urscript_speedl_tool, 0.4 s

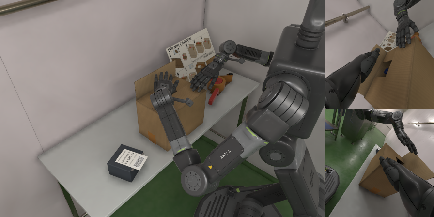R 212 774 1077, -16 98 -14, -70 -21 -68, 33, tips 56 103 74, 27 145 95, 4 157 97, -19 147 95, -40 123 85. L 0 706 937, -9 87 49, -14 47 -87, 29, tips 56 -104 74, 26 -141 100, 4 -153 102, -17 -144 97, -40 -123 85. Base. Camera 1705, -1 64 77, 100 2 0

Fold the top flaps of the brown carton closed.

speedl(in_tool([0.001, -0.002, 0.002, 0.00, 0.00, -0.01]), a=5) # right
rq_move(177) # right
set_thumb([0.000, 0.000, 0.000]) # right
set_index([0.000, 0.000, 0.000]) # right
set_middle([0.000, 0.000, 0.000]) # right
set_ring([0.002, -0.004, 0.005]) # right
set_little([0.000, 0.000, 0.000]) # right
speedl(in_tool([-0.056, -0.064, -0.045, -0.39, 0.10, -0.57]), a=5) # left
rq_move(178) # left
set_thumb([0.000, 0.000, 0.000]) # left
set_index([0.000, 0.000, 0.000]) # left
set_middle([0.000, 0.000, 0.000]) # left
set_ring([0.000, 0.000, 0.000]) # left
set_little([0.000, 0.000, 0.000]) # left
set_base([0.000, 0.000, 0.000])
